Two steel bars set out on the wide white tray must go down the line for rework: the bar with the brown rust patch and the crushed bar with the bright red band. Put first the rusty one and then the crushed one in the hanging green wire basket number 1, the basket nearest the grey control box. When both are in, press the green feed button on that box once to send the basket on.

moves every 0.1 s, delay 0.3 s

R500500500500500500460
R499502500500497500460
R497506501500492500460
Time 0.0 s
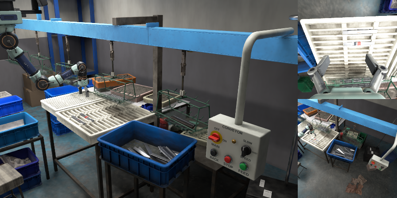C519 R375657741500600500433500574096e309622709

R495510502500488500460
R494513502500484500460
R494514502500482500471
R494514501500482500500
R494515502500481500500
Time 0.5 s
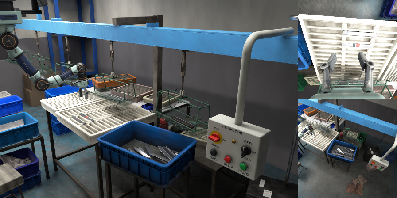C519 R373660741500600500424500565056e308623709

R494515502500481500500
R494514502500481500500
R494514501500481500500
R494515502500481500500
R494515502500482500500
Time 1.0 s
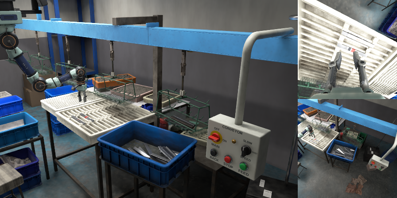C519 R370668742500600500406500535034e304625708

R493515502501481500500
R493514502501481500500
R494514502500482500500
R494514502500482500500
R494515502500481500500
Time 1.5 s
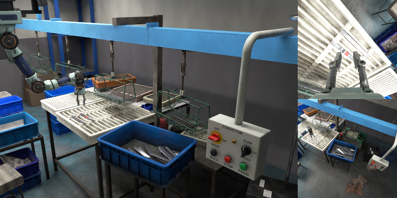C519 R367676743500600500400500500034e300626707

R493515502500481499500
R493514502500481499500
R493514501500481500500
R495514501500482500500
R494515502500482500500
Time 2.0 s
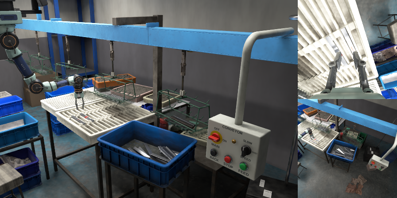C519 R363684744500600500406500465034e297628706

R495512502501485500500
R496510501501487500500
R497506500500492500500
hold
hold
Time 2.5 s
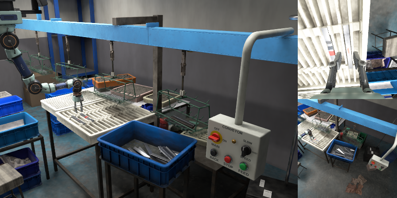C519 R360691745500600500422500438034e295628706

R500500500500500500500
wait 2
R496511505
R492523510
R490531512
R492533510
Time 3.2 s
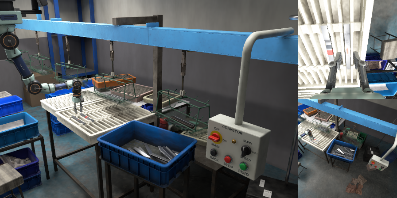C519 R360692745500600500425500434034e294629705

R495531507
R497525503
R499513501
hold
R500500500
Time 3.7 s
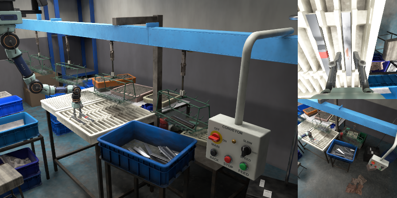C519 R356708750499600499425499434034e296628708

R501500500501500500466
hold
hold
hold
R500500500
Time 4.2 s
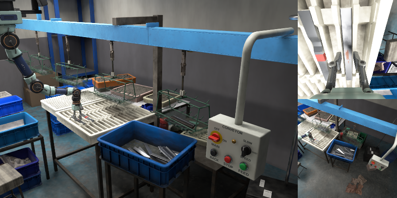C519 R355711750500600500425500434034e296627709

hold
hold
hold
R500487500
R501472499
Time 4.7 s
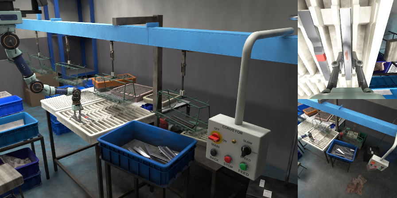C519 R355711750500600500425500434022e296627709

R503460494500500499500
R506455487502500497500
R511459475504501495500
R516466464505502494500
R520473457505502492500
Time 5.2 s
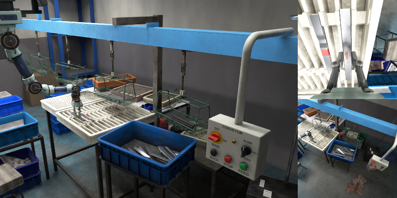C519 R356701749501600501425501434022e293629706

R521477455506502491500
R521477454506502491500
R521478455506502491500
R521478455506502491500
R520478455506502491500
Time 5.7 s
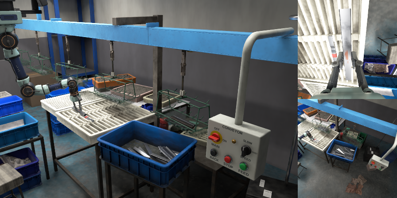C519 R365683731513598511424517437022e286631697

R520477455506503490500
R521477454506503490500
R521478456506502491500
R521477456506502491500
R520478457506502491500
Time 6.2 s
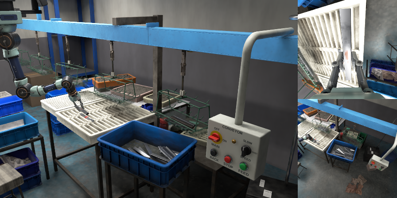C519 R376671706530593523427538443022e283632692

R518480459506502492500
R516482465505502493500
R512486474503502495500
R506493487501501497500
hold
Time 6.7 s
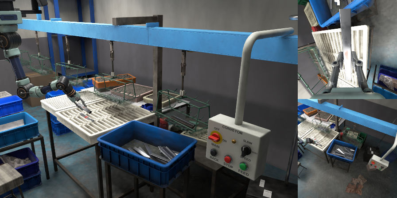C519 R387659683545583532432555451022e290631686

R500500500
hold
hold
B502497500
B506491500
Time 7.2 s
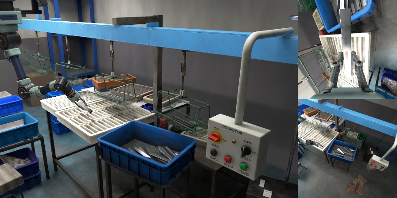C519 R390656676550580534435560454022e293630683

B511483500
B516477500
B520470500
B523464500
B527459500
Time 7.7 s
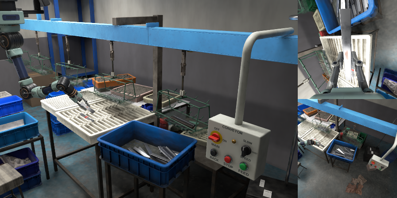C519 R396656675550580534435560454022e297630682

B531454500
B533451500
B535447499
B537444499
B539441500
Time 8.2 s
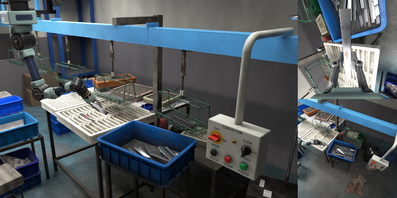C519 R421656668550580534435560454022e320630676

B539441500
B540439500
B540440500
B538443500
B537444500
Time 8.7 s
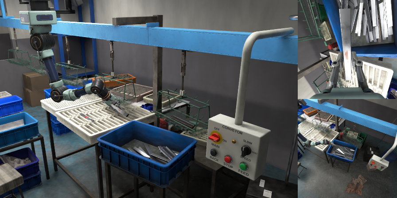C519 R456656659550580534435560454022e355630667

B536446500
B534449499
B531452499
B528457500
B525463500
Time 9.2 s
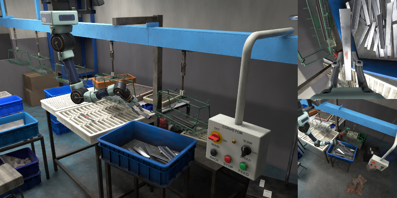C519 R491656650550580534435560454022e391630657

B521470500
B516476500
B512481500
B508488500
B503495500
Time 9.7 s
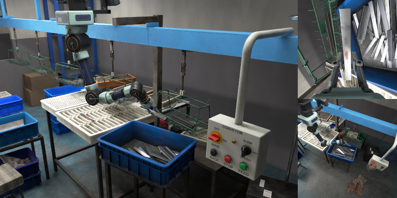C519 R515656643550580534435560454022e416630651

hold
hold
hold
hold
R510502507501500499500
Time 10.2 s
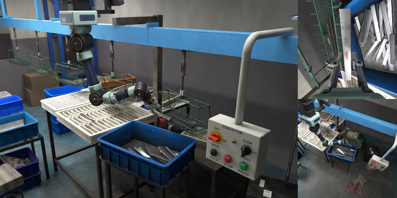C519 R520656642550580534435560454022e423630649

R520505515502500497500
R531506521503500495500
R536507525504501494500
R539508527504501494500
R540509529504500494500
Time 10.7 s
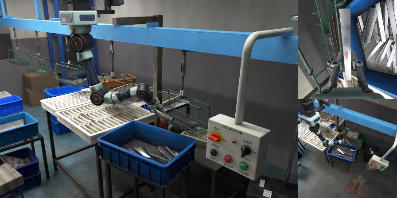C519 R526657646552578536436563455022e424629649

R540509528504500493500
R540509527504501493500
R537512525504501495500
R533515523503501496500
R528520520
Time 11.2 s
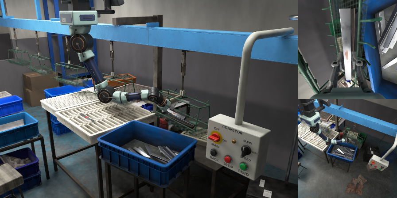C519 R546663661559569541443572460022e435626651

R525522517
R521520513500500499500
R516517510500500499512
R509510505
R503503501
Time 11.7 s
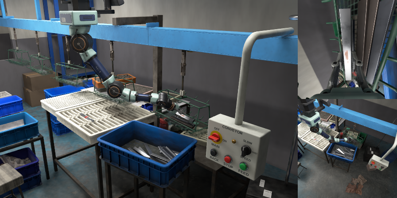C519 R562673672563565543446576464022e450618653

R500501500
hold
hold
R491492494
R482483488
R474478483
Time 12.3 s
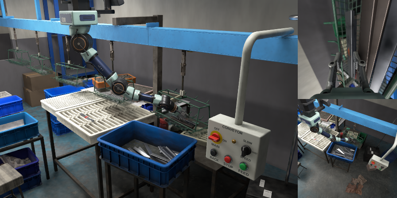C519 R566676674563565543447576464034e457613654

R472474481
R466476478
R462480475
R458486472
R457489471
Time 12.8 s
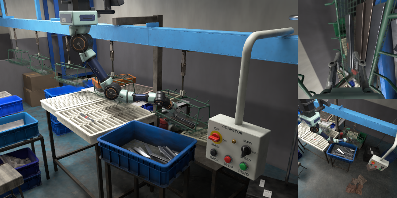C519 R556667668563565543447576464034e444622652

R454491472500500501500
R453493477
R450496485499499502500
R447500495498499503500
R448504510497499505500
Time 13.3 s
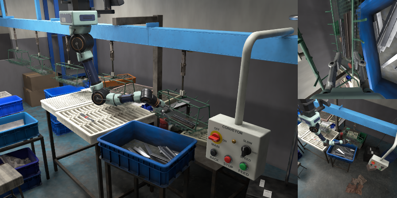C519 R534659653563565542446576464034e424629650

R451507522496499506500
R455509529496498506500
R456511533496498506500
R458511535496498506500
R458511535496499506500
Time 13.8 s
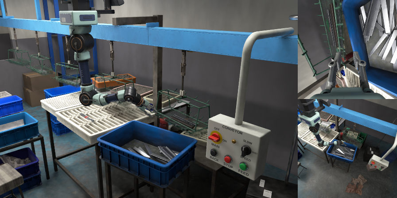C519 R507659653559571540442571460034e403633657

R458511534496499506500
R457511534496498506500
R459510534496498506500
R458510534497499506500
R458511534497499506500
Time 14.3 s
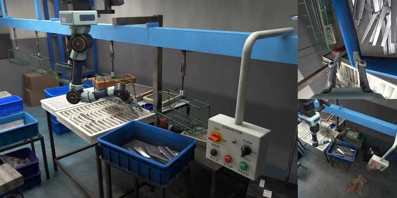C519 R484665671550580534436561453034e380630660

R458511534496498506500
R460510534496498506500
R458511535496499506500
R459511534497499506500
R459510534497498507500
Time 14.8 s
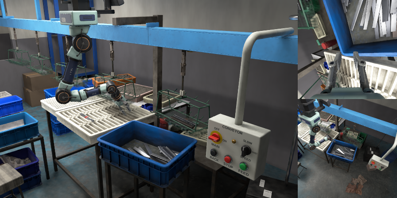C519 R461670689541587528431550447034e367625643

R458511536496498507500
R457511536496499507500
R458511535496499507500
R457511536496499508500
R458510536496499508500
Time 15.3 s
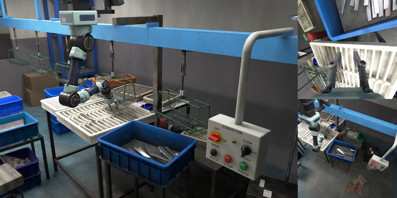C519 R439676707531592522428538442034e385626626

R458510535496498508500
R458511535496498508500
R457511535495499508500
R457510536495499507500
R457509537496499507500
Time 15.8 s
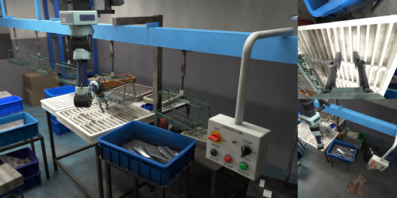C519 R416681724521597515426526438034e400631639

R458509536496499508500
R459509535496499508500
R459509535496498507500
R460509533496498507500
R468507527496499506500
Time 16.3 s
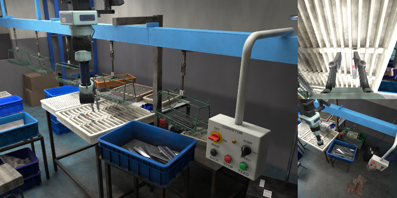C519 R394687742510599507424512436034e400633663

R476504521497500505500
R486502513
hold
hold
hold
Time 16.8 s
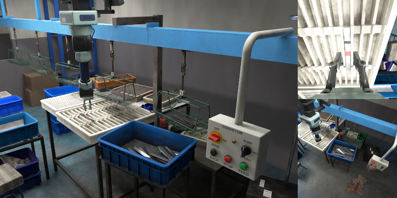C519 R375691757501600500425500434034e394629683

hold
hold
R497511505
R494524510
R492531512
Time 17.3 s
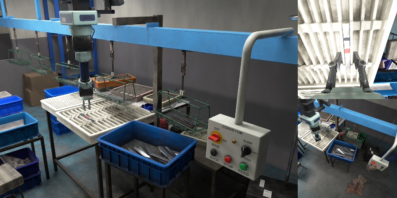C519 R374691758499600500425499434034e394628685

R493535511
R495532507501500499500
R498525503
R499514500
hold
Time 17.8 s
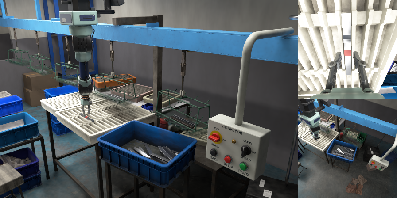C519 R370706763500600499425499434034e391625693

hold
R500500500500500501466
hold
R500500500500500500500
hold
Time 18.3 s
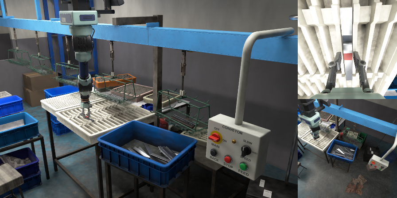C519 R370711763500600500425500434034e390623696

hold
hold
hold
hold
R500485501
